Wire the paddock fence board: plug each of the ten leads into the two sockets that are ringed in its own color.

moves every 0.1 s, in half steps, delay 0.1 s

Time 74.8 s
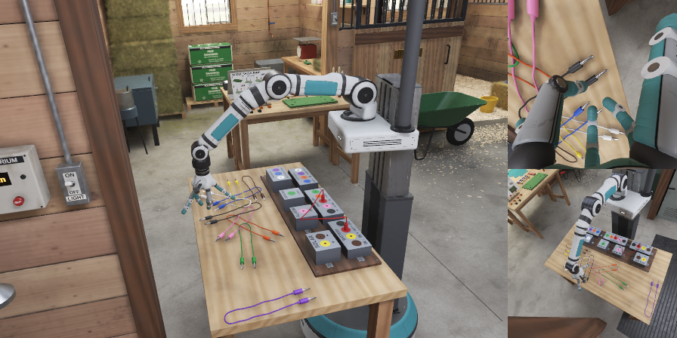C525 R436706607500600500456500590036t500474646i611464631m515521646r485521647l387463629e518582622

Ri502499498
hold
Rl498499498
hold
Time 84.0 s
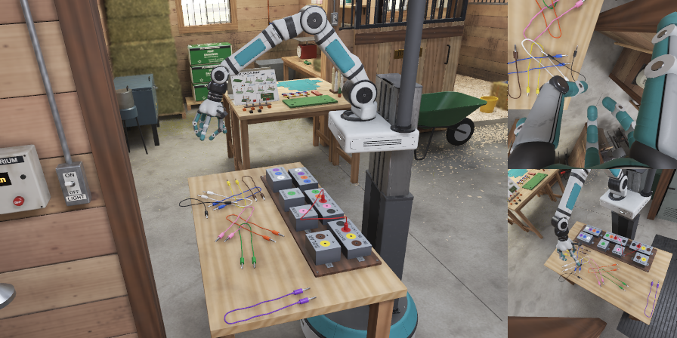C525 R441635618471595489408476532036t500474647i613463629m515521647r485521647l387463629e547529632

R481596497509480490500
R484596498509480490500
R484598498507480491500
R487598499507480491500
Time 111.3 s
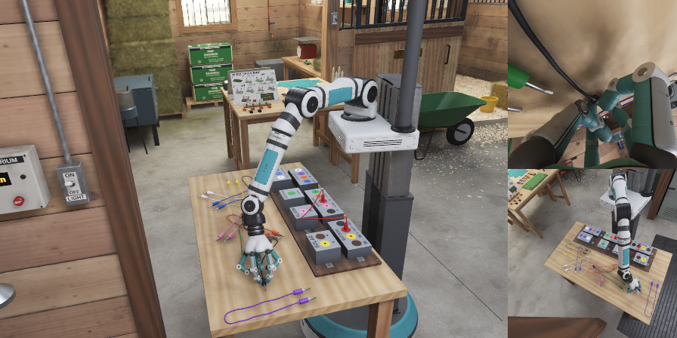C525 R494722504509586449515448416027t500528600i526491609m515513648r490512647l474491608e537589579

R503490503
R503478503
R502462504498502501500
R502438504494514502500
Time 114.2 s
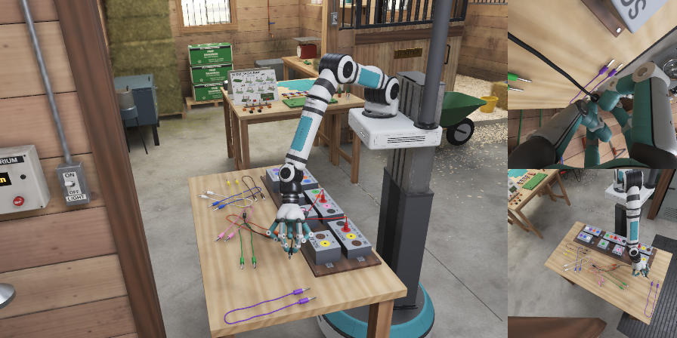C525 R519697510492582444496443418026t500528600i526491609m516512648r491511646l474491608e568563587

hold
R509466511499516503500
R519436524500530504500
R530430539504536505500
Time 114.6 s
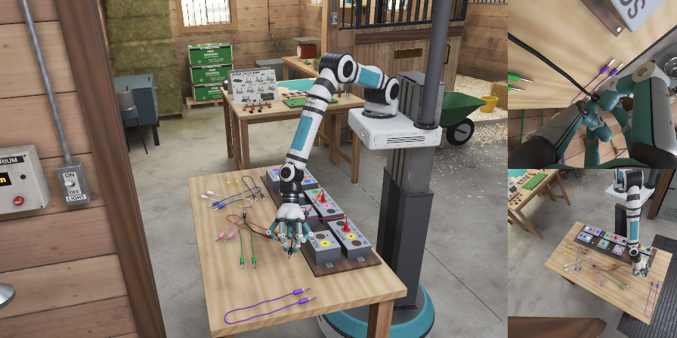C525 R520692511487582444490443419026t500528600i526491609m516512648r491511646l474491608e572555589

R536444548510536502500
R538456551511534500500
R536464552512530497500
R538470558513530494500
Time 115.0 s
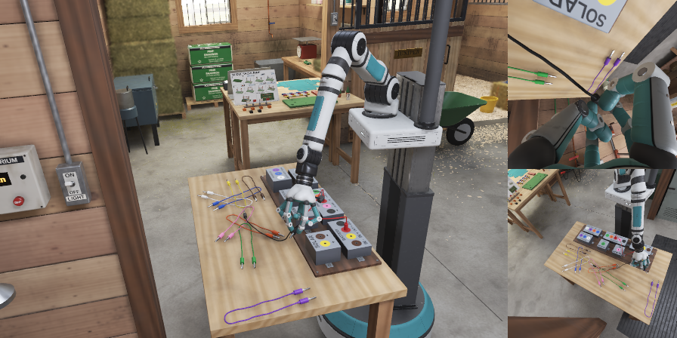C525 R525682520474584453472447420026t500528600i526491609m516512648r491511646l474491608e580544591

R541470560514532492500
R544474562513534490500
R541478560514532487500
R541482559513530485500
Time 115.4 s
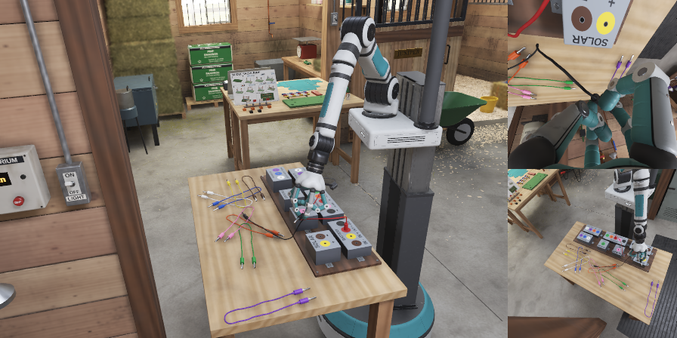C525 R533675533469590468451457425025t500528600i526491609m516512648r491511646l474491608e588533596

R541482559512532482500
R537482556511530480500
R534484553508530477500
R530488550505530476500
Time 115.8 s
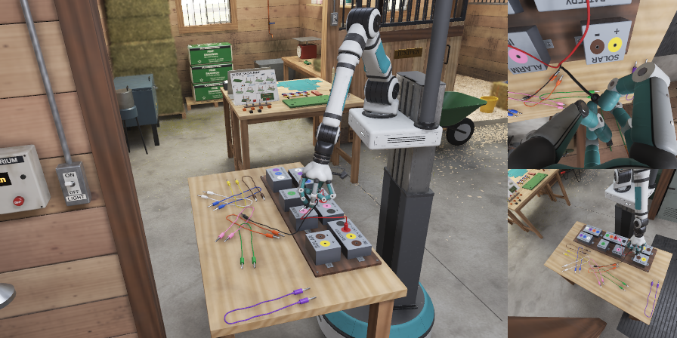C525 R543671547477596484428473437026t500528600i526491609m516512648r491511646l474491608e594526603

R530490548505528476500
R529490546502528475500
R525490543500528476500
R525492543500526474500
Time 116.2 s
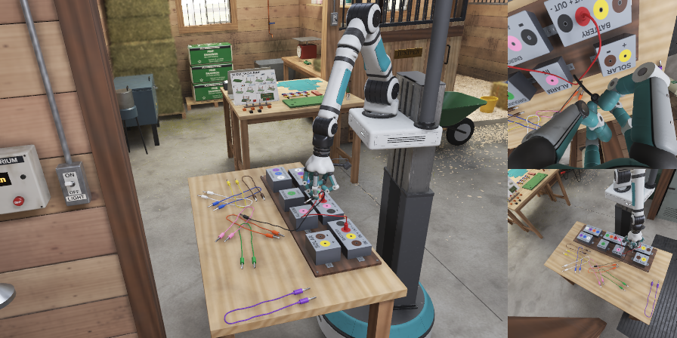C525 R549670558492599490412489454025t500528600i526491609m516512648r491511646l474491608e594524608

R525492542498526475500
R522494541496526476500
R522496541496526476500
R523496538496528476500
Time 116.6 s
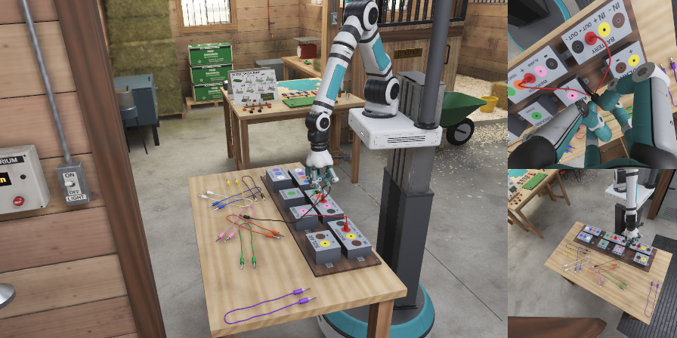C525 R555669566509599488404505473026t500528600i526491609m516512648r491511646l474491608e592522613

R522496536494528476500
R520498535493526475500
R520498535491526475500
R520500535492528477500
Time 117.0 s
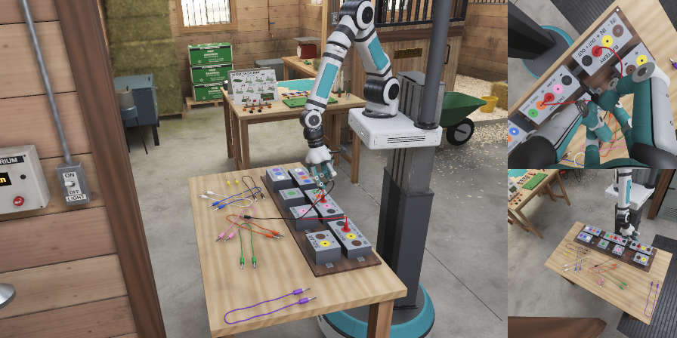C525 R559668573522596481403521490025t500528600i526491609m516512648r491511646l474491608e590522616

R519500533492528477500
R520502531490528478500
R520502531490528478500
R518502531491528480500
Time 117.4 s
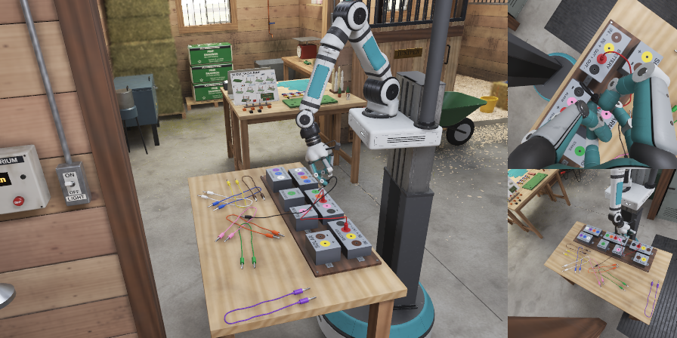C525 R563668579533589469408537508026t500528600i526491609m516512648r491511646l474491608e586523621

R518504531491528480500
R517504530489528481500
R516506528489530481500
R516508526489530481500
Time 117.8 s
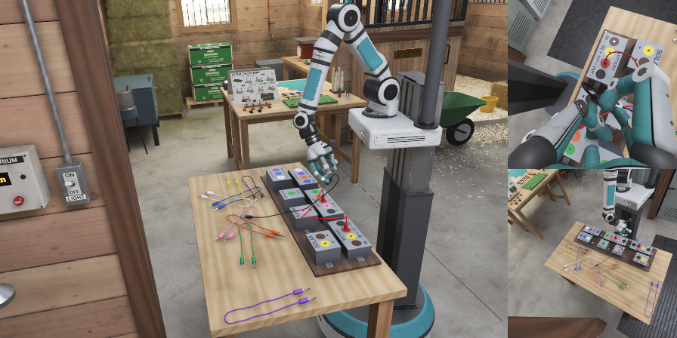C525 R567669585538581455418552524026t500528600i526491609m516512648r491511646l474491608e581525627

R517512523489528481500
R512516519489528481500
R508522514491528480500
R507528510489528481500
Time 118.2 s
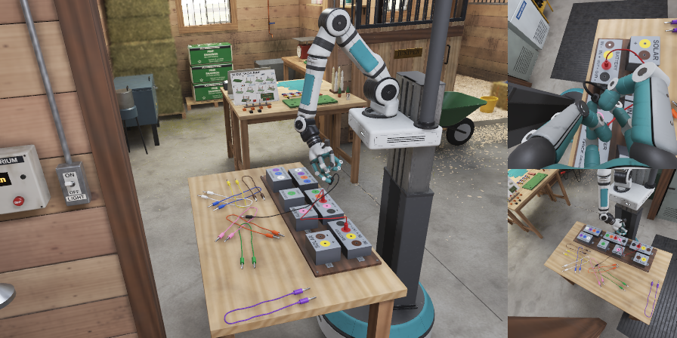C525 R569672589537570439436567538026t500528600i526491609m516512648r491511646l474491608e570531633

R505530507488530481500
R504530505488530483500
R504532505488530483500
R504534505491530484500
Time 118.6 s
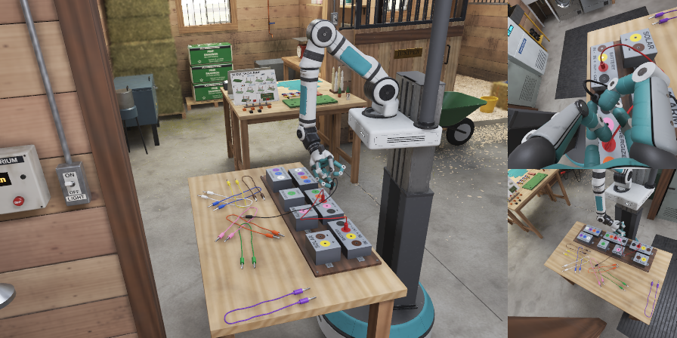C525 R570678590532560427453577543026t500528600i526491609m516512648r491511646l474491608e561539637

R503538503491528484500
R503544501493518488500
R502550504499508492500
R501542502500502496500
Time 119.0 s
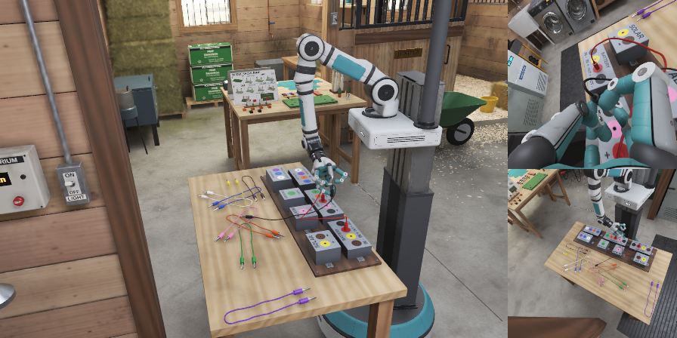C525 R570687590524552418471585545025t500528600i526491609m516512648r491511646l474491608e551553641

R503530501500500496500
R503516503
R503504503
hold
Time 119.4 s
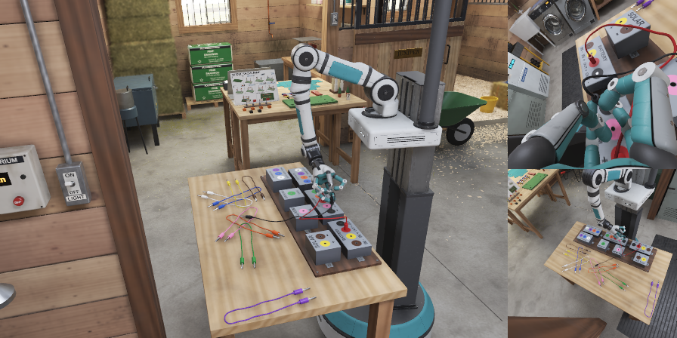C525 R570694590525551418475586545026t500528600i526491609m516512648r491511646l474491608e547561642

hold
hold
hold
R501500502
hold
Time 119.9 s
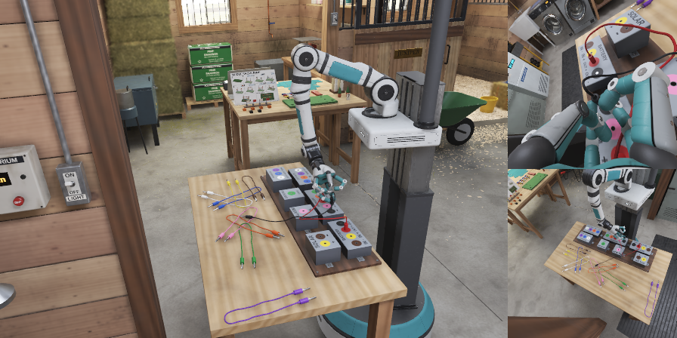C525 R570694590525551418475585545025t500528600i526491609m516512648r491511646l474491608e547560641

hold
R501500502494500502500
R502502504491500504500
R502504504
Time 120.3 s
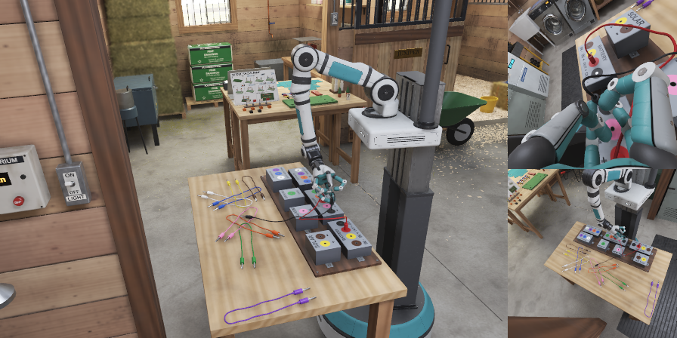C525 R570694590525550417474586544026t500528600i526491609m516512648r491511646l474491608e547562642

R503506503497500499500
R503506501
R501508502
R501510502
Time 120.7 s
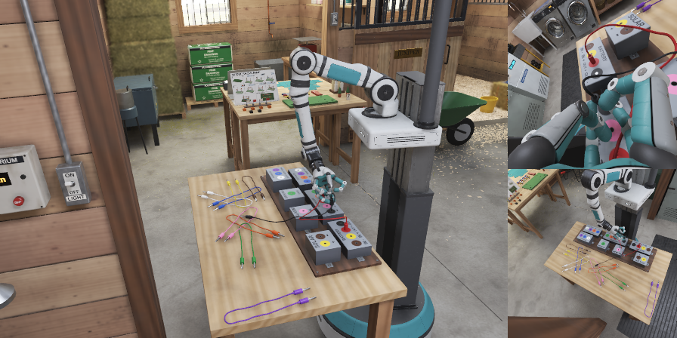C525 R570696590524548416474587542025t500528600i526491609m516512648r491511646l474491608e546565643

R503512501
hold
hold
hold
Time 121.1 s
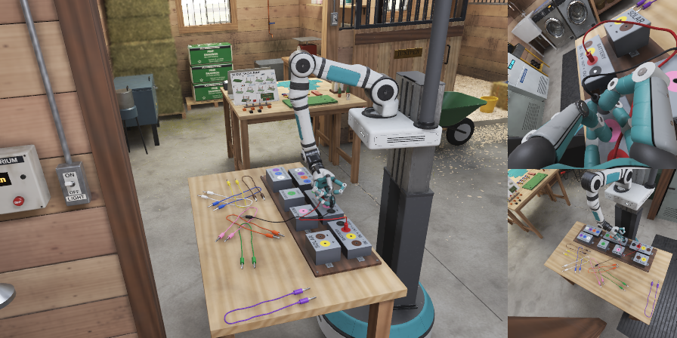C525 R570698590524548416474587542025t500528600i526491609m516512648r491511646l474491608e545567643

Rm503505500r497505500
hold
Rm503505500r497505500
Rt500500499m503505500r497505500
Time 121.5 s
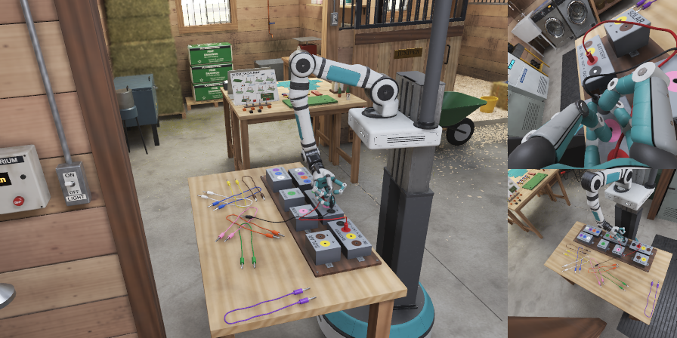C525 R570698590524548416474587542030t500528600i526491609m519515648r489514646l474491608e545567643

Rm502506499r497505500
Rm500507499r497505500
Rm500507499r496505500
Rt500500501m501507500r496506500
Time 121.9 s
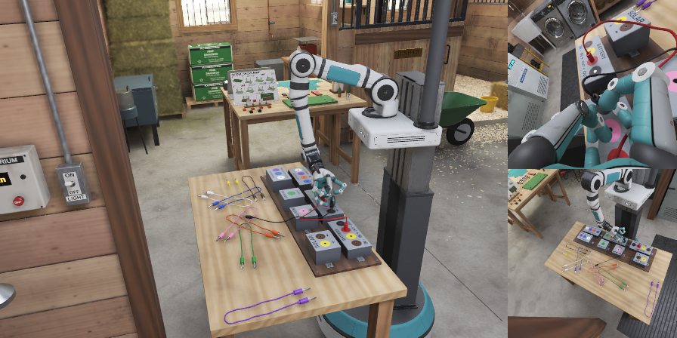C525 R570698590524548416474587542038t500528599i526491609m520521647r486519645l474491608e545567643

Rr495506501
Rm501504500r495507501
hold
hold
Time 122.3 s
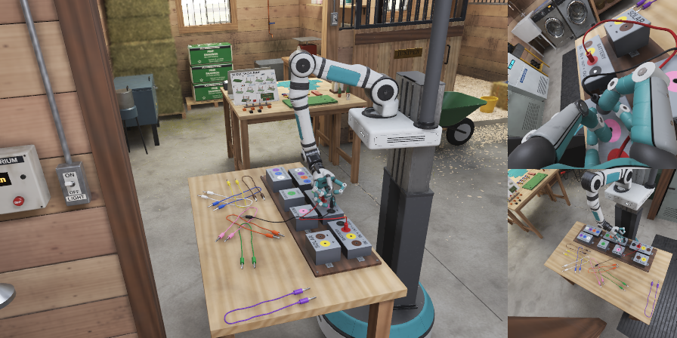C525 R570698590524548416474587542047t500528600i526491609m521527647r481526646l474491608e545567643

R501488502507490501500m500501500
R500476500514478503500
R499478498520474502500
R500486500522472501500
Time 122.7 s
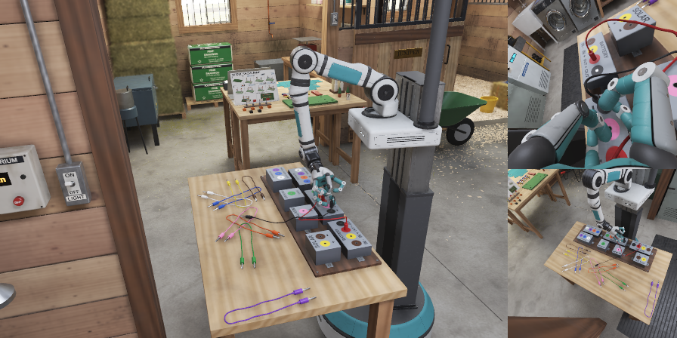C525 R570695590532554422468584545049t500528600i526491609m521528647r479528646l474491608e549558638

R500490500525472502500
R500490500527472506500
R499488498526474509500
R501488497526476510500
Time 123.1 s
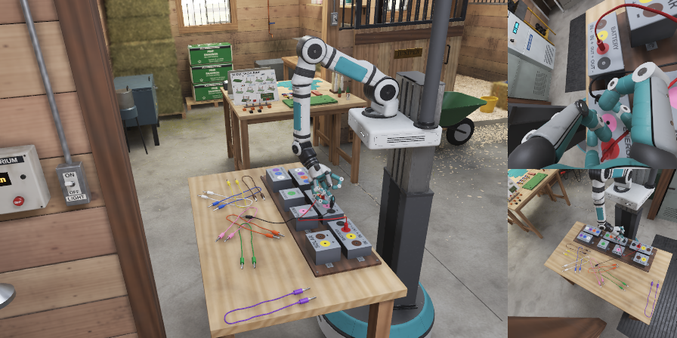C525 R570694590544566439458575551049t500528600i526491609m521528647r479528646l474491608e554551630

R502488499527476512500
R502488499525476513500
R501488497526478515500
R502490499525480517500
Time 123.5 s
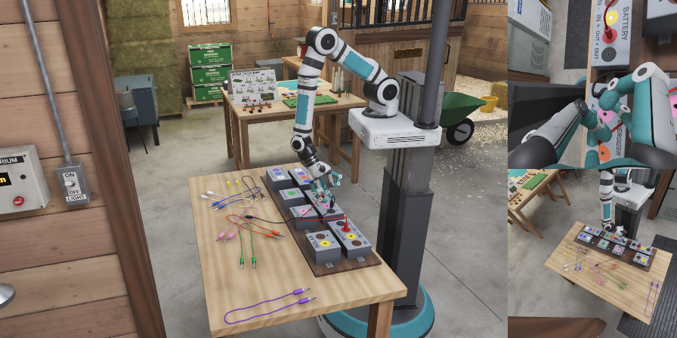C525 R570692590546580462442560556049t500528600i526491609m521528647r479528646l474491608e562542621

R504488498524482520500
R504488498523482523500
R502488499522482525500
R502488499520484526500
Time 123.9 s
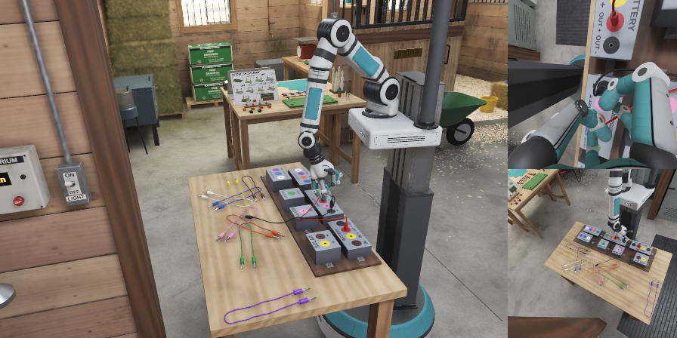C525 R569690590537592484426539555049t500528600i526491609m521528647r479528646l474491608e572535614

R502486499515486530500
R504486498512488534500
R502486499506490534500
R499486498501494532500
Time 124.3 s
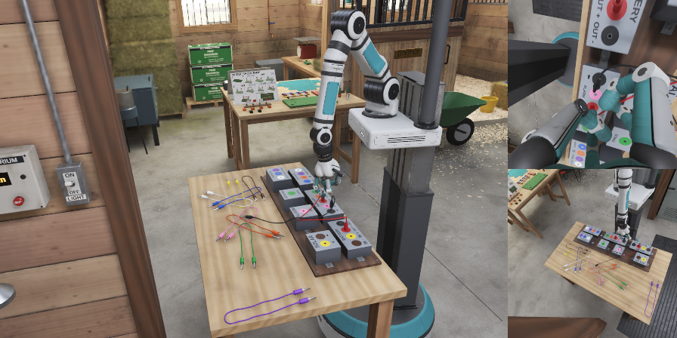C525 R569688590516599500415514550049t500528600i526491609m521528647r479528646l474491608e584529609

R500490500498496520500
hold
R501498502499500503500
hold
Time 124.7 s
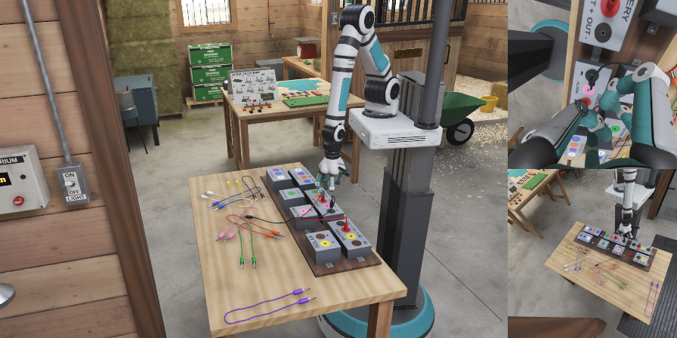C525 R568686589500600500412501547049t500528600i526491609m521528647r479528646l474491608e589526609

hold
Rt500496511m497497500r503496500
Rt500485529
Rt500477534
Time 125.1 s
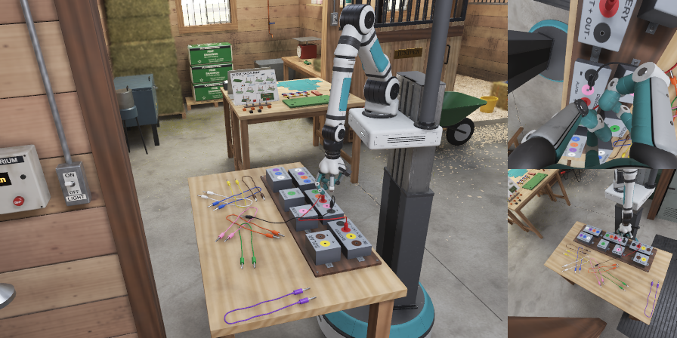C525 R568686589500600499412500547046t500526606i526491609m520527647r480527646l474491608e590525609

Rt500483518r501499500
Rt500483510
Rt500483507
Rt500480509
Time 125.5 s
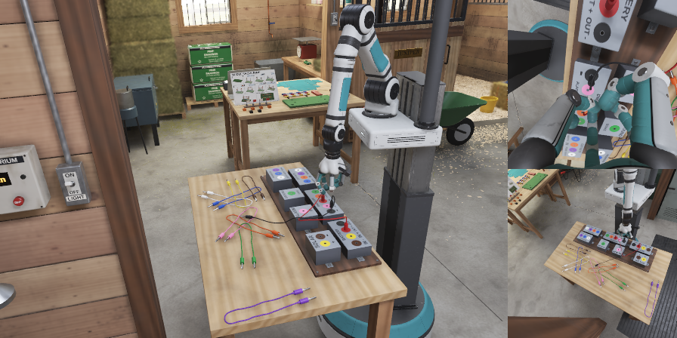C525 R568686589500600499412500547029t500506632i526491609m518525647r482525646l474491608e590525609

Rt500480508
Rt500483504
Rt500488502
hold
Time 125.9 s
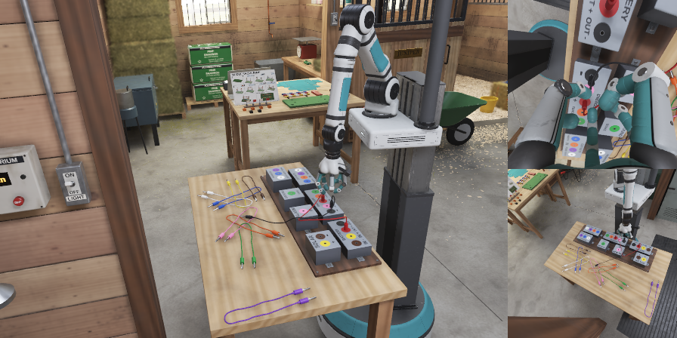C525 R568686589500600499412500547038t500480642i526491609m518525647r482525646l474491608e590525609

Rt500497500
R501504502t500497501
R501524502t500493504
R501544502502500499500
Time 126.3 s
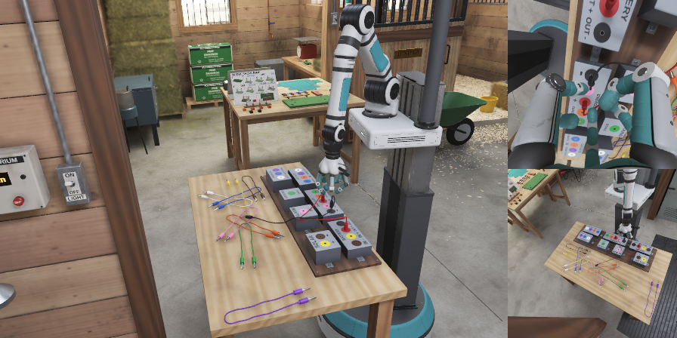C525 R568686589500600499412500547041t500475642i526491609m518525647r482525646l474491608e589526608

R501544502
R502530504
R502514504
hold
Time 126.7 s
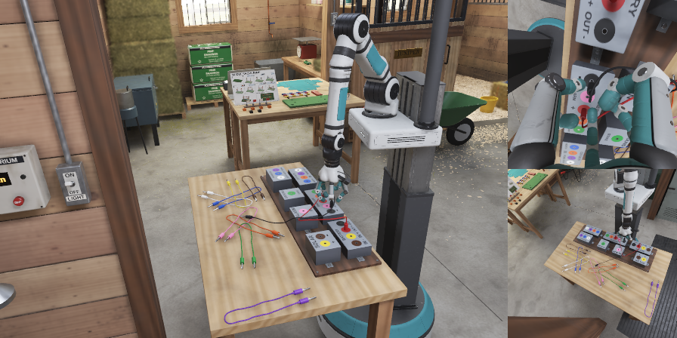C525 R568695589501600501412500547045t500469646i526491609m518525647r482525646l474491608e583533603

hold
hold
Rt500512503m495493501r505493501
hold
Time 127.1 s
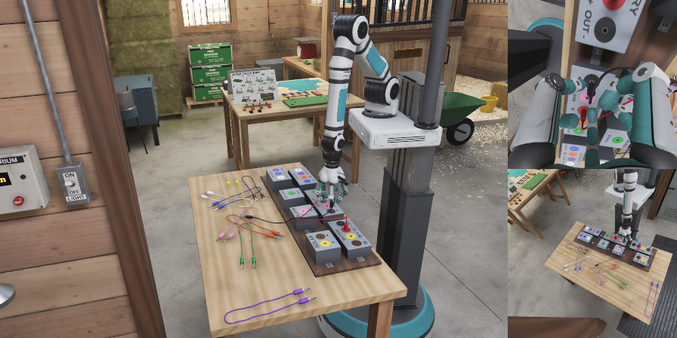C525 R568696589500600500412500547043t500471647i526491609m517524647r483524647l474491608e583533602

Rt500513502m495493501r505493501
Rt500513498m495493500r505493500
Rm495493500r505493500
Rm494492499r506492499
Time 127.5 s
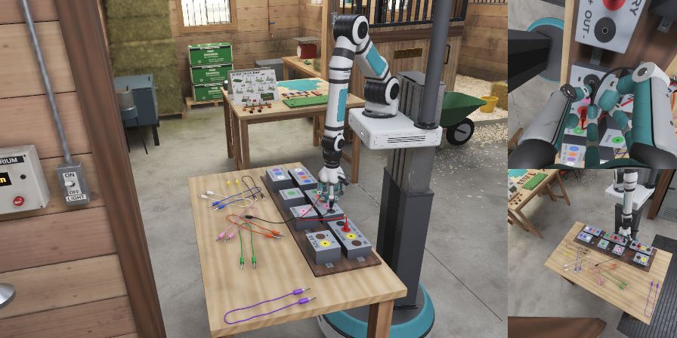C525 R568696589500600500412500547018t500487648i526491609m511516648r489516648l474491608e583533602

Rt500506497m493490497r506491498
Rt500506496m493490496r507490496
Rt500506495
hold
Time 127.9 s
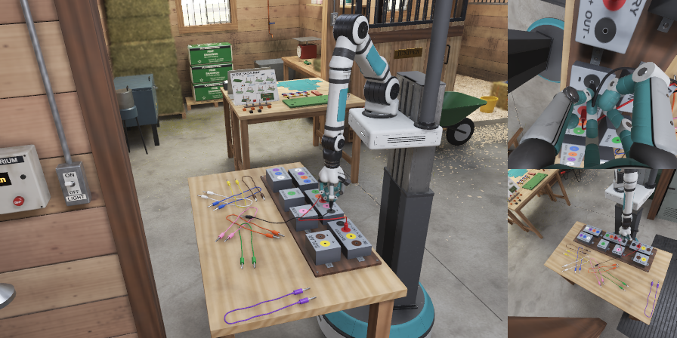C525 R568696589500600500412500547003t500490646i526491609m506508647r494506646l474491608e583533602

Rt500504496m494492495r506494496
Rt500504498m491489492r509492494
Rt500504499m489487489r511491492
R503502501t500506500m488487488r513490490
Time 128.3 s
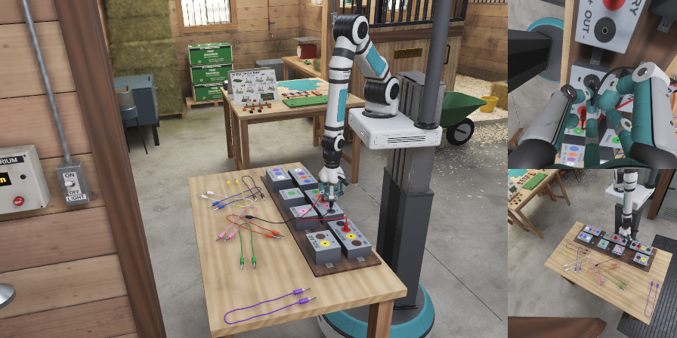C525 R568696589500600500412500547001t500489646i526491609m505506646r495504645l474491608e583533602

R503508501t500507499m487488488r514490489
R501514502t500509498m486488488r515491488
R501518502
R501520502t500502497m497498498r501500499
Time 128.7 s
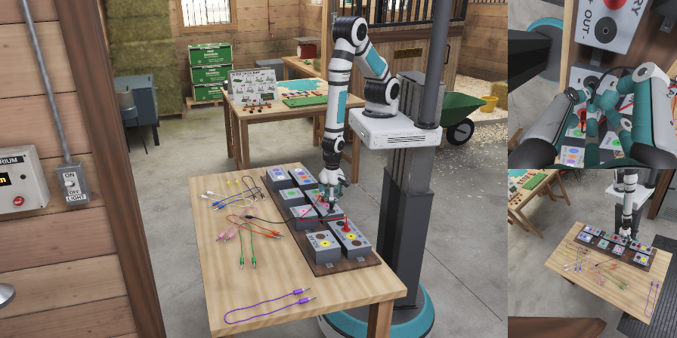C525 R568698589500600500412500547000t500489649i526491609m505505646r496504645l474491608e582534601

R501522502t500503494m495497497r503500498
R501524502t500500495m493495495
R501524502t500504493m491493493r505499497
R502522504t500507495m491492492r504499498
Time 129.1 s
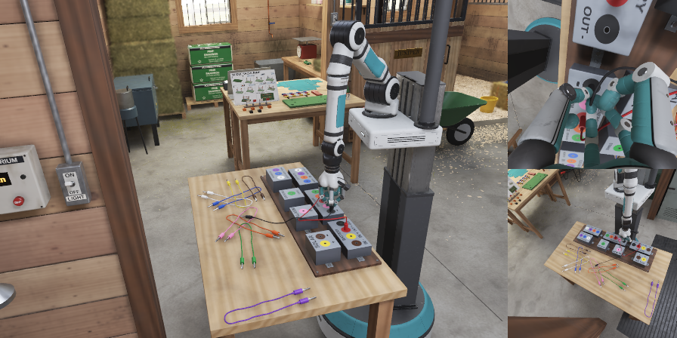C525 R568701589500600500412500547001t500486645i526491609m504505644r494503644l474491608e579538599

R503520503t500511497m490491492r507500499
R505508502
R503498501t500504502m498499500r504501501
R501494502t500505502m497496499r507499499
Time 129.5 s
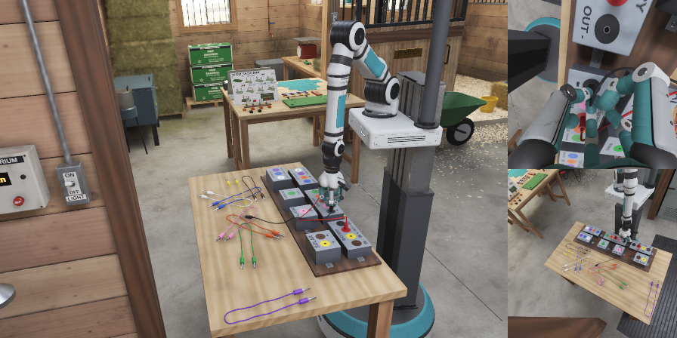C525 R568701589500600500412500547001t500489646i526491609m504506645r495505645l474491608e579538599

R502492504t500506501m498496498
Rt500507499m498496498r505498498
R499498503t500508496m497497497r503497497
Rt500508493m497497497
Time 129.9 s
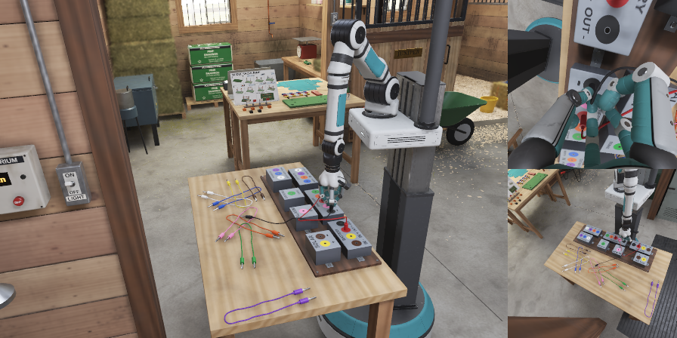C525 R569700589500600500412500547002t500489650i526491609m506506647r495506647l474491608e580537600

Rt500502494r502497497
Rt500489499m504508501r495507501
Rt500489498
Rt500488498m504508501r496508501
